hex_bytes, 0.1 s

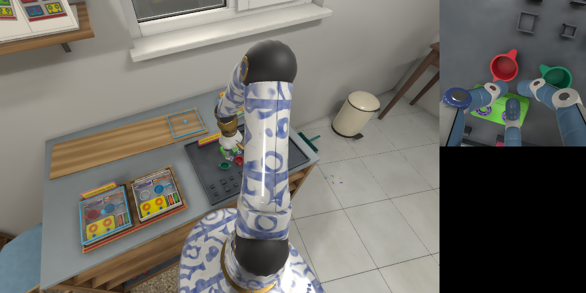R 59 722 515, 16 99 3, -98 16 -11, 14, tips 0 -15 147, 13 7 147, -13 8 146. Base. Camera 781, 0 79 61, 100 0 0

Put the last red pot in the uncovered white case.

8297E682C7FF806820E77800800800800800800800800800800800800
